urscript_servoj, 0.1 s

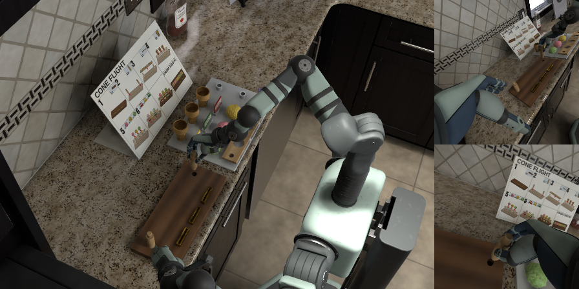R joints 121 32 65 115 56 22 18, 542 -76 112, 16 43 -89, 95 -33 1, 17, tips 13 25 104, 18 54 105, 3 55 105, -10 49 102. L joints 167 81 56 107 84 -36 -64, 382 332 258, -14 -39 -91, -94 33 0, 81, tips 13 10 103, 18 -89 104, 3 -90 105, -11 -90 102. Torso joints 738. Base. Camera 64 819 1506, 25 -56 -79, -90 -43 2
servoj([2.1085, 0.5568, 1.1360, 2.0003, 0.9737, 0.3872, 0.3141]) # right
rq_move(202) # right
set_thumb([0.013, 0.025, 0.104]) # right
set_index([0.018, 0.054, 0.105]) # right
set_middle([0.003, 0.055, 0.105]) # right
set_ring([-0.010, 0.049, 0.102]) # right
servoj([2.9102, 1.4211, 0.9861, 1.8614, 1.4701, -0.6369, -1.1120]) # left
rq_move(0) # left
set_thumb([0.013, 0.010, 0.103]) # left
set_index([0.018, -0.089, 0.104]) # left
set_middle([0.003, -0.090, 0.105]) # left
set_ring([-0.011, -0.090, 0.102]) # left
set_torso([0.738])
set_base([0.000, 0.000, 0.0000])

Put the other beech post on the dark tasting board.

servoj([2.0840, 0.5438, 1.1245, 2.0010, 0.9556, 0.4151, 0.3162]) # right
rq_move(247) # right
set_thumb([0.015, 0.042, 0.098]) # right
set_index([0.017, 0.042, 0.101]) # right
set_middle([0.004, 0.049, 0.103]) # right
servoj([2.9104, 1.4206, 0.9868, 1.8642, 1.4685, -0.6367, -1.1085]) # left
set_base([0.000, 0.000, 0.0001])
